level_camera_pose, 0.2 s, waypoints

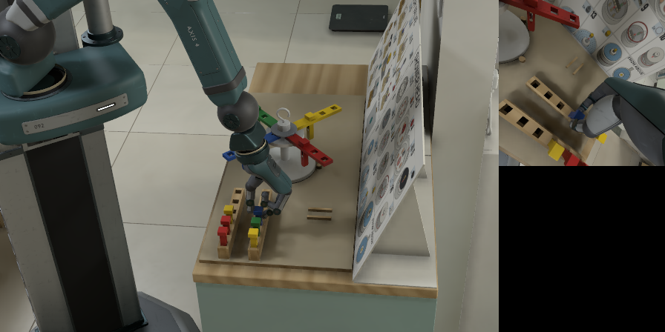R -43 989 1209, -39 92 2, 91 39 -16, 5, tips 16 32 124, 16 60 125, 7 44 71. Base. Camera 1061, -4 59 81, 100 6 0
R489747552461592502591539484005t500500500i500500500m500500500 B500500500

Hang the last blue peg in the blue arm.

R489743552461592501591539484000t501509498i502491497m500500497
